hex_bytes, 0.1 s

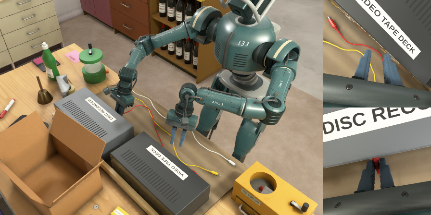R -222 1074 1119, -26 94 -23, -68 -1 73, 11. L 37 982 870, -20 93 -30, -95 -11 30, 24. Base. Camera 1133, -1 68 74, 100 2 0

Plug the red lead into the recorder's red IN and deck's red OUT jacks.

800800800800800800FF582A76D8278447ED72DC82800800800
